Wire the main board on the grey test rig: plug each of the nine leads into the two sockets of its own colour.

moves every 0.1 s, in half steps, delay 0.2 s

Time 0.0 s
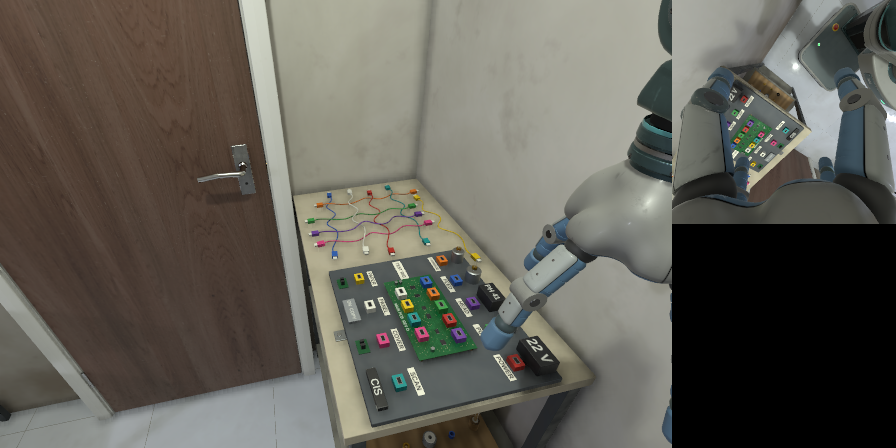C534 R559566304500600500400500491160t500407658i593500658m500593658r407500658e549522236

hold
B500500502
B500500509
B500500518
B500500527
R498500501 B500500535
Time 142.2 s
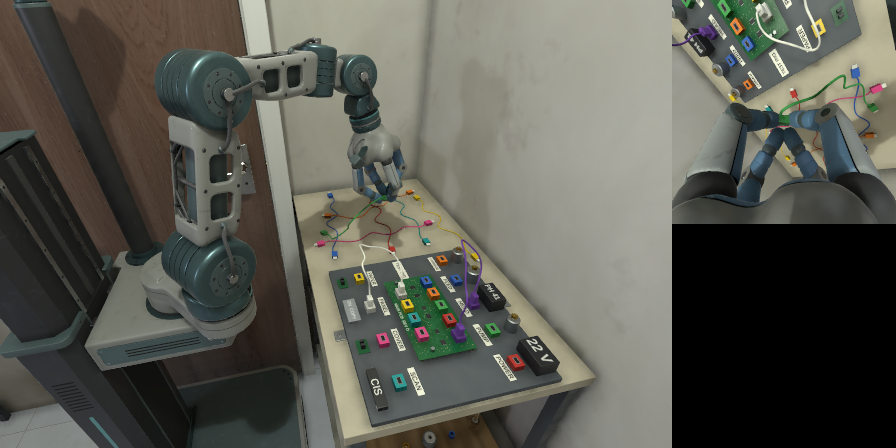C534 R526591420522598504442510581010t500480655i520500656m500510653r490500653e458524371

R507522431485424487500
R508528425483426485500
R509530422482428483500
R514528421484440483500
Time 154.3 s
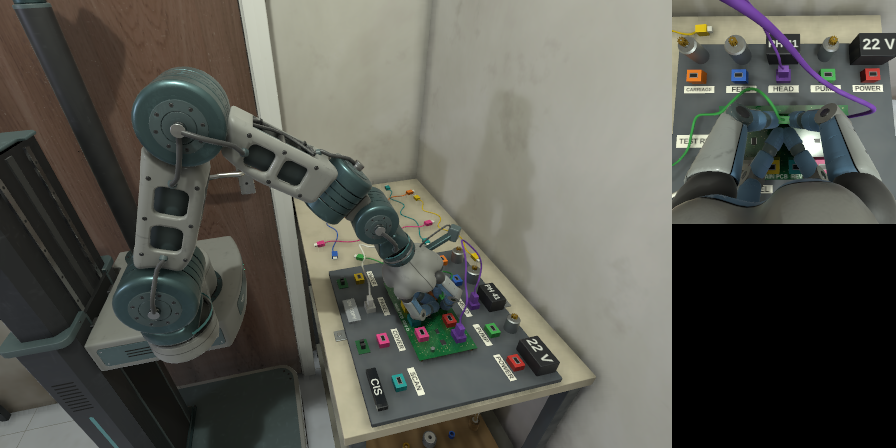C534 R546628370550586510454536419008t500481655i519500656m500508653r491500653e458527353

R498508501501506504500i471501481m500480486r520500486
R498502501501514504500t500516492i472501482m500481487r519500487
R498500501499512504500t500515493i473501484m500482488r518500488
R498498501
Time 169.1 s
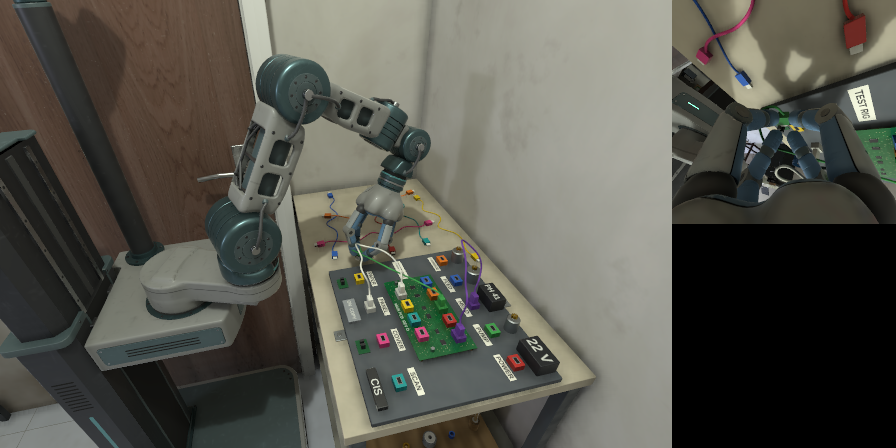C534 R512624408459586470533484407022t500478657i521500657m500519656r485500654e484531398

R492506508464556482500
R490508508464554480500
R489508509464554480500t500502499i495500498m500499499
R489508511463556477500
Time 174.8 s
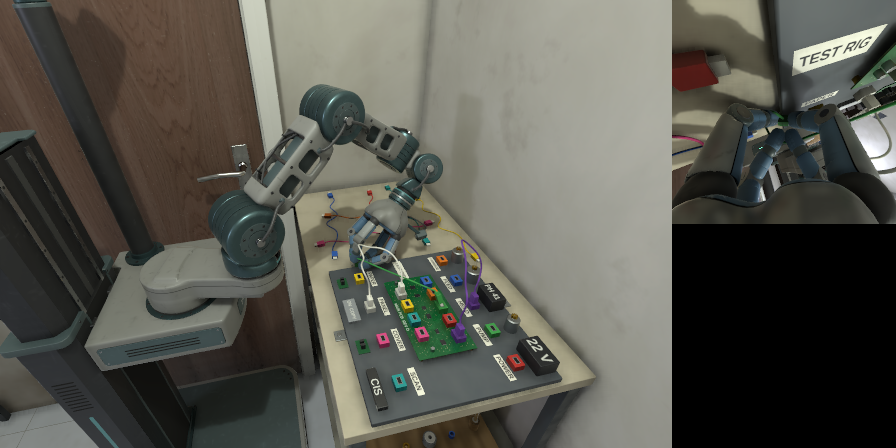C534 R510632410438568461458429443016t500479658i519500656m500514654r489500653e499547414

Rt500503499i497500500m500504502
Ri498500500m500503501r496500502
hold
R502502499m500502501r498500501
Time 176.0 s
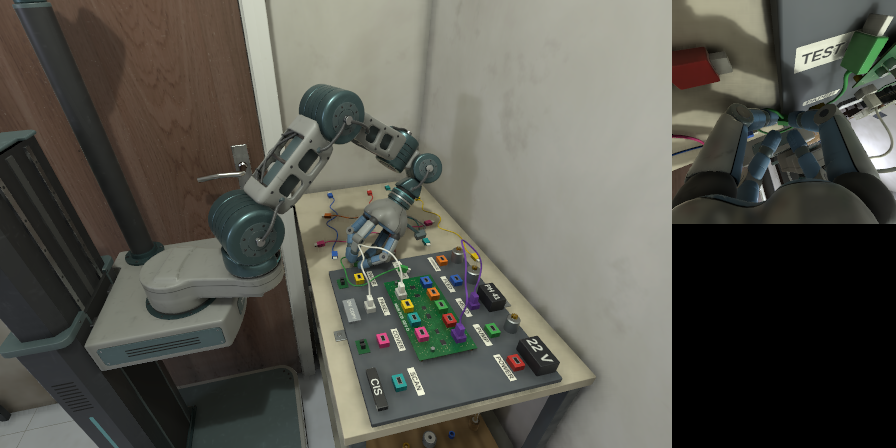C534 R510632411438568461458429443022t500478658i519500657m500519657r481500657e499547414

R506494502e496502470
R503482503r501500500e489504441
R500470500504496499500i497500499e486496446
R499466502509492496500i497500499e477484469
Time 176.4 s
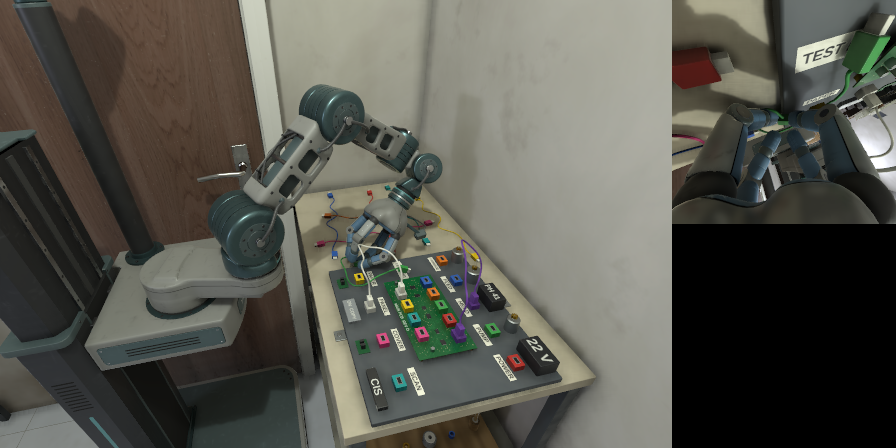C534 R510631411438568461459429443022t500478658i521500657m500519657r480500657e498547408

R502466509516486494500e472468488
R500470506521482493500i498500499r499500500e468454502
R498470506523478492500e463444504
R498470508521476491500e458450495
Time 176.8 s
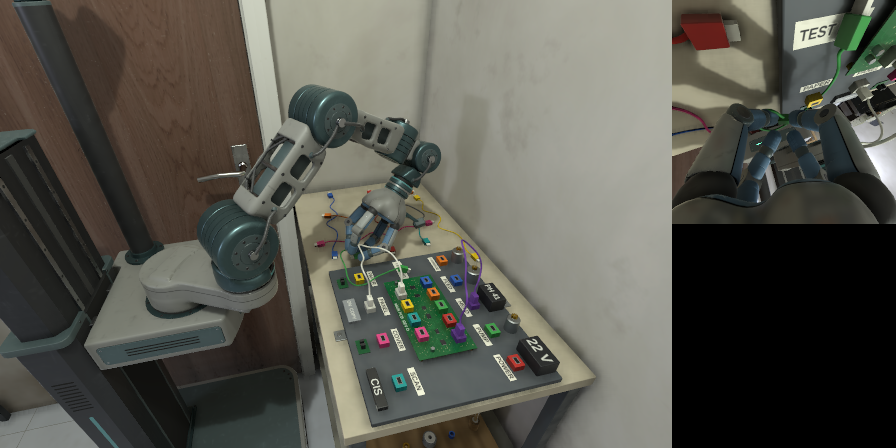C534 R510624412443573462461435435022t500478658i521500658m500519657r481500657e493541405

R496470505520476489500e457462482
R499472504520474489500
R499476504517478490500
R499486504510488494500
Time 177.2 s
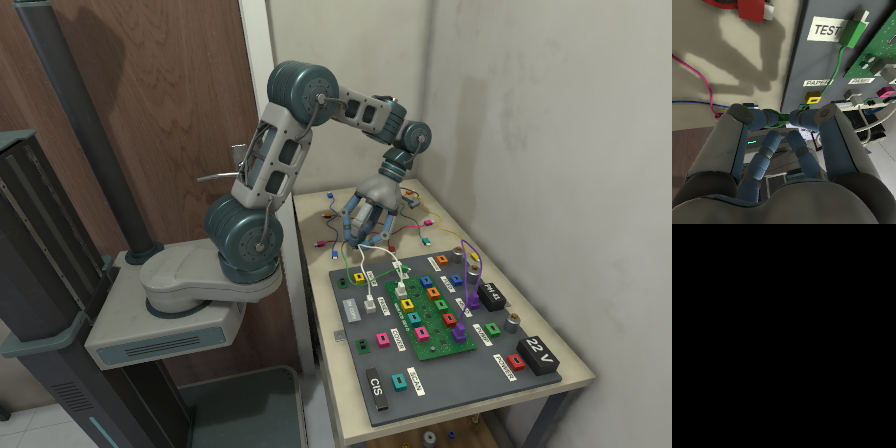C534 R510618413455582466469449420022t500478658i521500658m500519657r480500657e484532402

hold
hold
hold
hold
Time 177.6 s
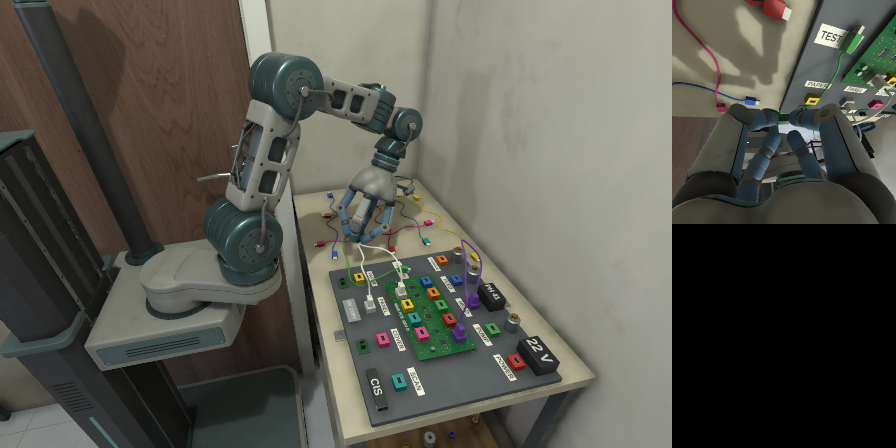C534 R510616414460586467474455414022t500478658i521500658m500519657r480500657e481530399

Rt500504498i495500498m500498499r503500499
Rt500507497i490500496m500493497r507500497
Rt500508497i489500496r508500497
Rm500494498
Rt500507497
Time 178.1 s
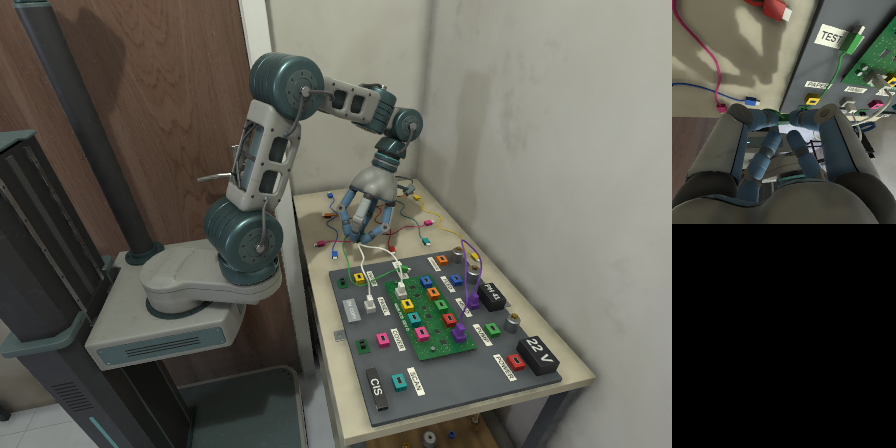C534 R510616414460586467474455414018t500479658i520500657m500516655r484500655e481530400

hold
hold
R498478516510498492500
R495456534521498483500
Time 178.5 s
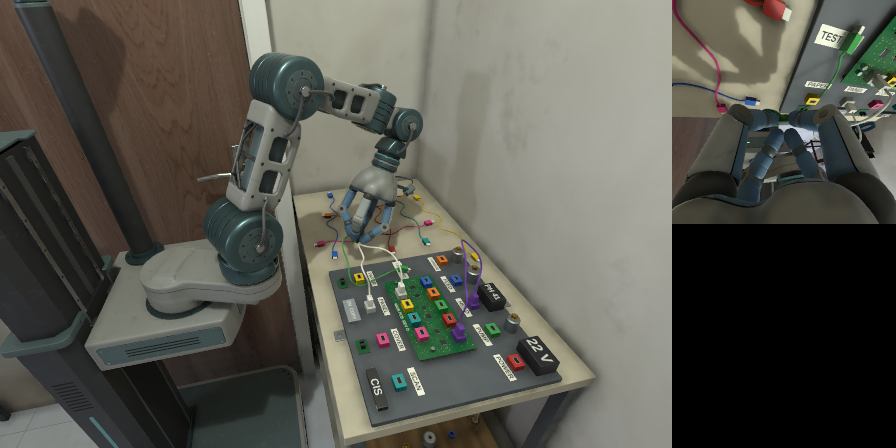C534 R510616414460586467474455414014t500479658i520500658m500512654r488500654e481530400

R490444543527498478500
R492444543526498480500t500509496i488500494m500497498r503500498
R497450541521498485500t500508497i489500495m500498499r502500499
R502456538514500487500t500510496i487500494m500496498r504500498
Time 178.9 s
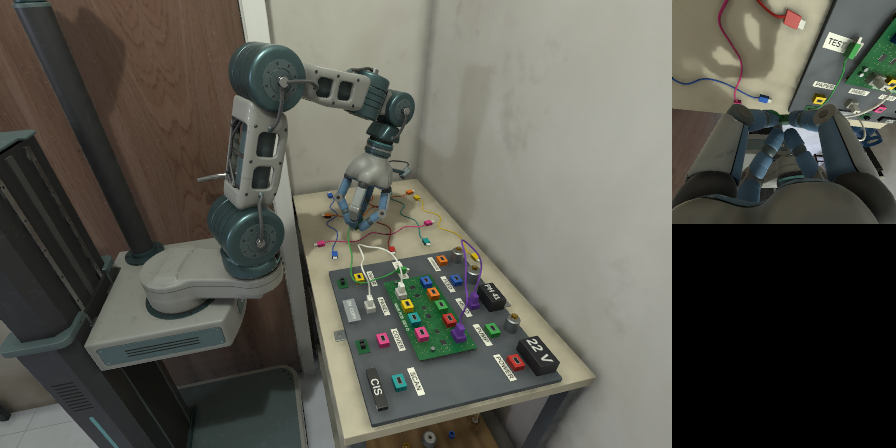C534 R509606423473594482471474408014t500479658i520500658m500512654r488500654e470524395

R505456541511500489500t500511495i485500493m500495497r505500497
R508450546510500488500t500507497i490500496m500499500r501500500
R509444550508500486500t500507497e471496538
R510442553506500485500e467498553
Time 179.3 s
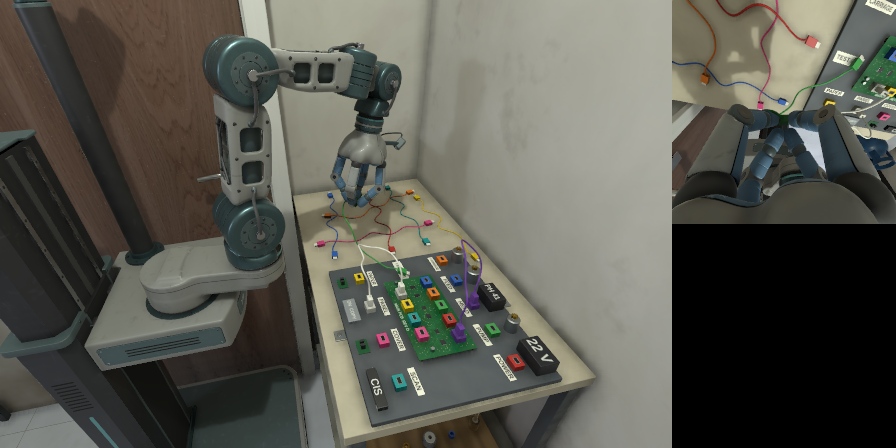C534 R509598430480598490470485406012t500479658i519500657m500511653r489500653e463523397

R510450540505500489500t500508496i488500495m500498499r502500499e472500555
R512462524504502493500t500510496i486500494m500496498r504500498e481500555
R515468513504502495500t500510495i485500493m500495497r505500497e476500564
R514470508502504494500t500508497i490500496m500499500r501500500e469502576
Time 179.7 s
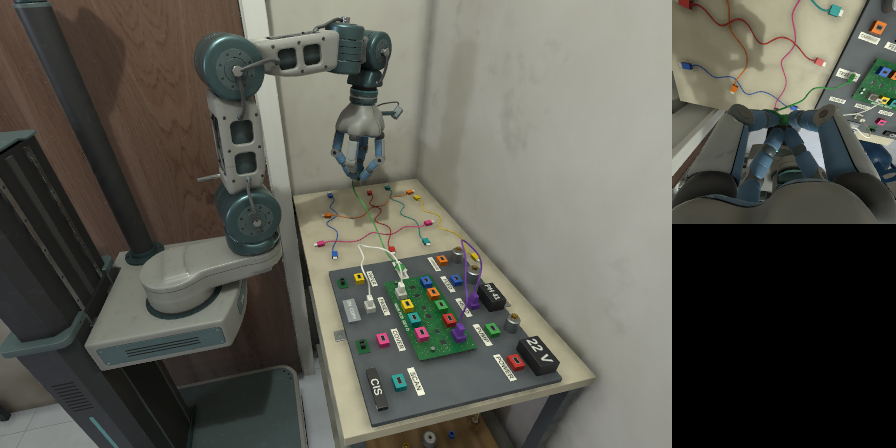C534 R512586440490599496469493405013t500479658i520500658m500511654r488500654e457522408

R514468502502504494500i488500494m500498499r502500499e469504566
R516464494502504494500t500510495i486500493m500496498r504500498e482504541
R522456489502504494500t500512494i483500491m500493496r507500496e502502517
R533450484502508492500t500513494i482500491m500492495r508500495
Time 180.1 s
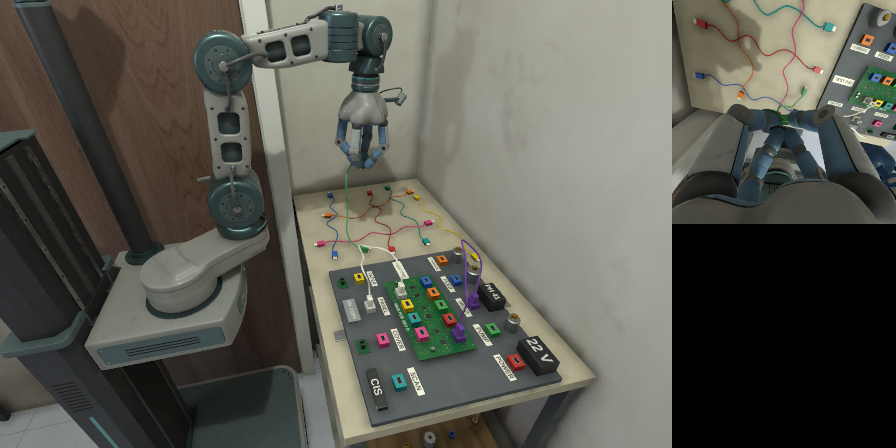C534 R515580441494600498466496406013t500479658i519500658m500511654r489500654e451523421

R538452475502508492500t500512495i484500492m500494497r506500497
R532460476502508492500t500510495i486500493m500497498r503500498
R521472483t500512495i484500492m500495497r505500497
R510486492501502498500t500508497i489500495m500499500r501500500
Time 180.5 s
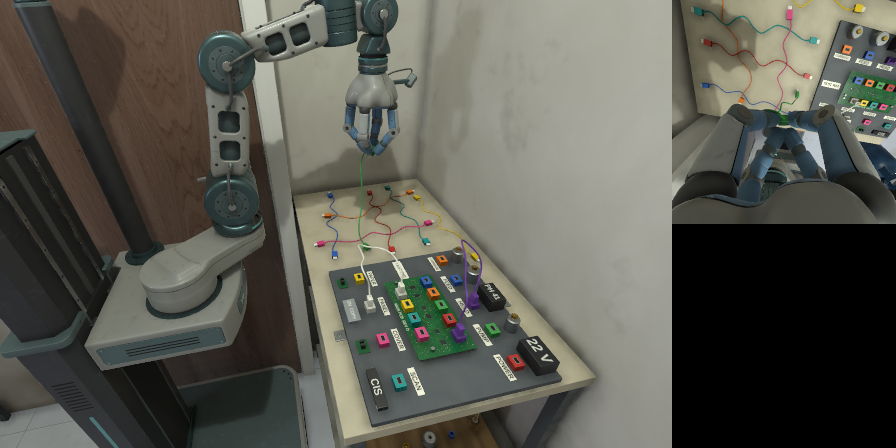C534 R521571438498600500462499407011t500480658i519500657m500510653r490500653e455523420

Ri490500496m500500501r500500501
hold
Rm500499499r501500499
hold
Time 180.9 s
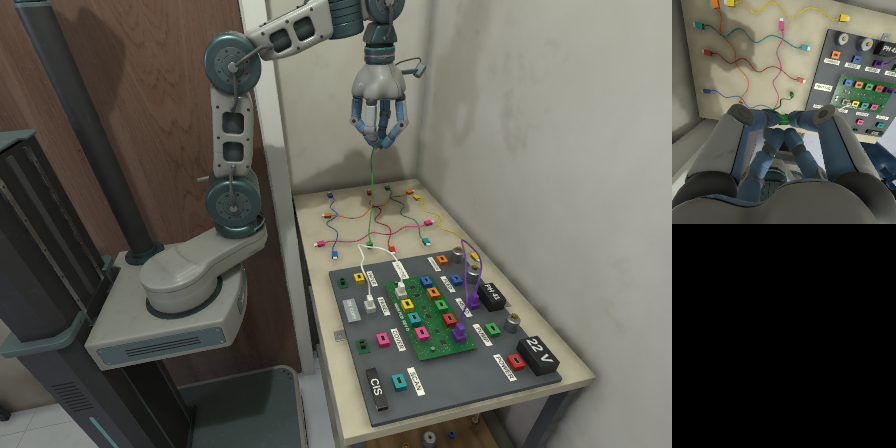C534 R523569436500600500460500408013t500479658i520500658m500512654r488500654e456523420

hold
hold
hold
hold
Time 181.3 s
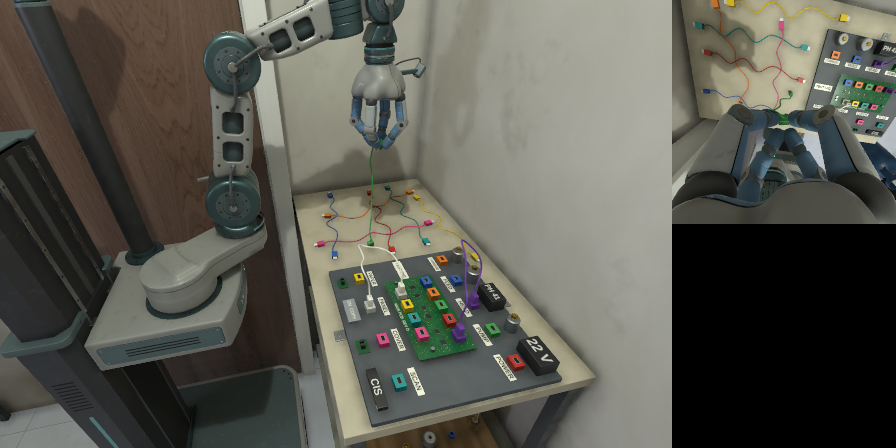C534 R523569436500600500461500408013t500479658i520500658m500512654r488500654e456523420

hold
hold
hold
R499512475502502494500
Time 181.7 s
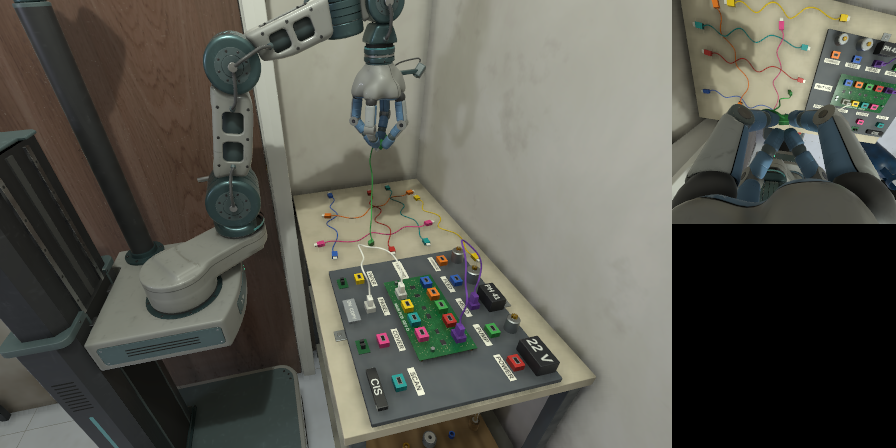C534 R523569436500600500461500408013t500479658i520500658m500512654r488500654e456523420

R498524454503504490500
R498522456503504490500t500509496i488500494m500497499r503500499
R500514471500502492500t500510495i486500493m500496498r504500498e481496472
R501514480500502494500t500512495i484500492m500494497r506500497e491498442
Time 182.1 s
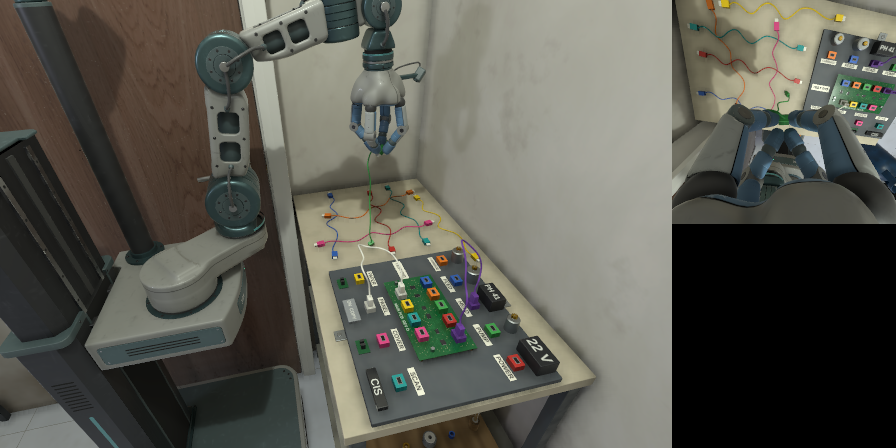C534 R523572429505600502459503409013t500479658i520500658m500511654r488500654e451522417

R497514472501502496500t500510496i486500494m500496498r504500498e497500420
R496512470501502496500t500511495i484500492m500494497r506500497e496500424
R497508474502502494500t500510496i486500494m500497499r503500499e492502440
R498508479502502494500t500508497i489500495m500499500r501500500
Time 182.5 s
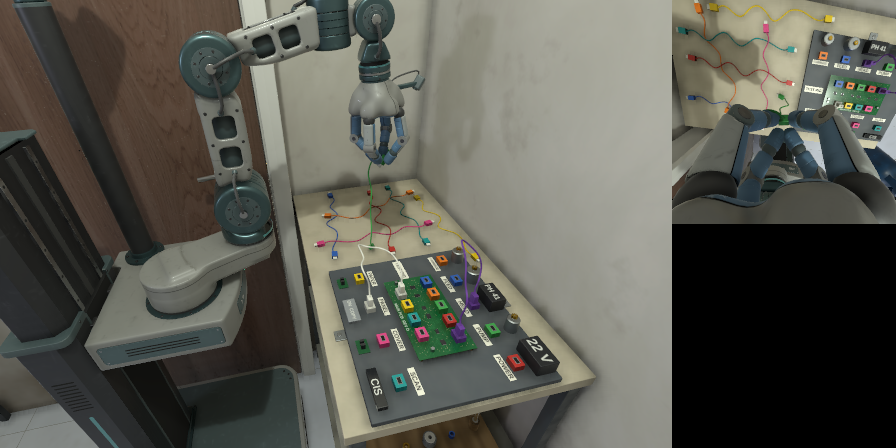C534 R523575425508600502458505409012t500480658i519500658m500511654r489500654e449522404

R499518465502502492500
R502536440503504488500
R506550417504506485500
R514556411505506483500t500510496i487500494m500496498r504500498
